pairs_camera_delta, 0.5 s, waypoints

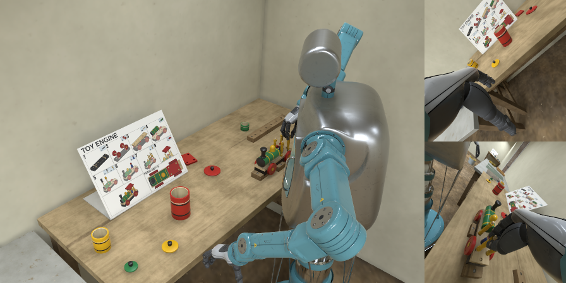R 351 -25 1852, -8 88 47, -87 17 -46, 6, tips 15 37 124, 21 60 127, 4 56 126. L 37 393 1229, 0 85 53, 76 34 -55, 96, tips 15 12 123, 21 -106 124, 4 -106 125. Base. Camera 1092, -1 -85 -53

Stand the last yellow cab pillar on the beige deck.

R: position x=+1 y=+10 z=+7 rotation rx=-0.5 ry=-0.3 rz=+0.4 grip=-6 thumb thumb_x=+1 thumb_y=+4 thumb_z=-1 index index_x=+0 index_y=-2 index_z=-1 middle middle_x=+0 middle_y=-1 middle_z=+0 | L: position x=+0 y=+0 z=+0
